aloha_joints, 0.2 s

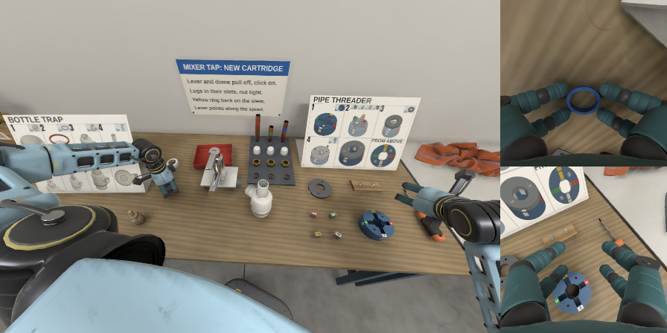R joints 13 39 -9 124 21 -85 124, 539 -301 1011, 70 -10 -70, -14 -99 0, 46, tips 19 -31 131, 19 31 131, -19 31 131, -19 -31 131. L joints 60 96 -93 106 -96 57 69, 324 490 842, 0 0 -100, 54 84 0, 33, tips 19 25 109, 19 -24 109, -19 -24 109, -19 25 109. Torso joints 740. Base. Head 25 50. Camera 120 31 1436, 58 27 -77, 42 -91 0
[1.046, 1.683, -1.622, 1.845, -1.682, 1.001, 1.197, 0.29, 0.019, 0.025, 0.109, 0.019, -0.024, 0.109, -0.019, -0.024, 0.109, -0.019, 0.025, 0.109, 0.224, 0.684, -0.166, 2.165, 0.373, -1.475, 2.162, 0.41, 0.019, -0.031, 0.131, 0.019, 0.031, 0.131, -0.019, 0.031, 0.131, -0.019, -0.031, 0.131, 0.740, 0.000, 0.000, 0.000, 0.437, 0.873]

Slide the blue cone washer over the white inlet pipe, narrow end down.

[1.040, 1.672, -1.629, 1.832, -1.683, 0.991, 1.195, 0.21, 0.019, 0.020, 0.109, 0.019, -0.020, 0.109, -0.019, -0.020, 0.109, -0.019, 0.020, 0.109, 0.232, 0.681, -0.171, 2.161, 0.371, -1.479, 2.161, 0.41, 0.019, -0.031, 0.130, 0.019, 0.031, 0.131, -0.019, 0.032, 0.130, -0.019, -0.032, 0.130, 0.739, 0.000, 0.000, 0.000, 0.436, 0.873]
